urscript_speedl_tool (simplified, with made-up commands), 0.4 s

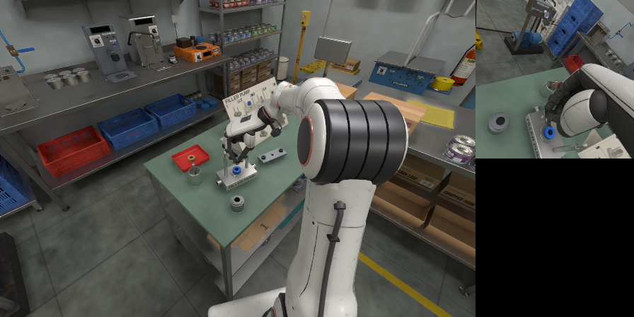R 0 541 603, -6 100 0, -97 -6 22, 2, tips 22 55 176, 34 77 178, 9 79 177, -15 61 80, -31 59 72. Base. Head -13 42. Camera 743, 0 67 74, 100 0 0

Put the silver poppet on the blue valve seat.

speedl(in_tool([-0.160, 0.040, 0.032, 0.00, 0.00, 0.00]), a=5)
rq_move(255)
set_thumb([0.000, 0.000, 0.000])
set_index([0.000, 0.000, 0.000])
set_middle([0.000, 0.000, 0.000])
set_ring([0.000, 0.000, 0.000])
set_little([0.000, 0.000, 0.000])
set_base([0.000, 0.000, 0.000])
set_head([0.00, 0.00])
